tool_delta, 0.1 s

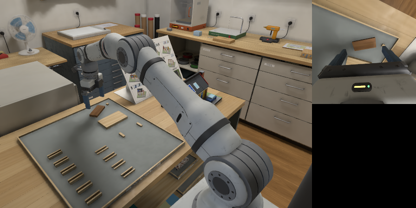R -287 510 871, 0 100 0, 32 0 95, 110. Base. Camera 585, 0 52 85, 100 -1 0

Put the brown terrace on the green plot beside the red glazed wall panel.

R500500531500500490500 B500500500
